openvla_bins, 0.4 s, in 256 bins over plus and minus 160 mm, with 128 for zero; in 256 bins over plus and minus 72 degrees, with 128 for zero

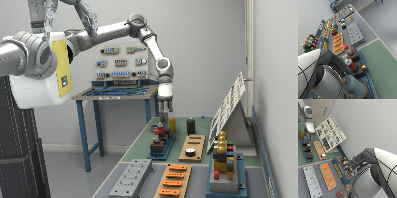R -214 -174 839, 8 97 24, 93 -16 33, 104, tips 9 -10 133, 25 112 135, 7 113 135, -11 113 131. L 67 78 1402, 7 97 25, 3 -25 97, 43, tips 14 -21 134, 26 -81 135, 7 -81 136, -11 -44 71. Base. Camera 535, -8 -97 -24

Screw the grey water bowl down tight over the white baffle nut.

128 128 127 128 128 128 255 128 128 128 128 128 128 128 128 128 128 128 128 128 128 126 121 48 109 107 128 128 128 128 128 128 128 128 128 128 128 128 128 128 128
